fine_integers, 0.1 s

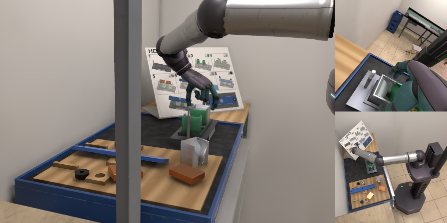R 514 -345 97, 0 -18 -98, -100 -2 1, 71, tips 15 4 124, 24 90 125, 6 90 125, -10 40 65, -21 39 58. Base. Camera 253 762 357, 32 -91 -25, -94 -34 3
51442,-34476,9692,21464,-20971,1880,7118,1475,352,12443,2425,8963,12547,624,8977,12547,-961,4028,6494,-2137,3867,5770,0,0,0

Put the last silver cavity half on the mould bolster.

51075,-32933,13293,23672,-18805,1917,7052,1456,395,12444,2429,8942,12548,619,8956,12545,-962,4041,6632,-2088,3892,5890,-3,-2,0
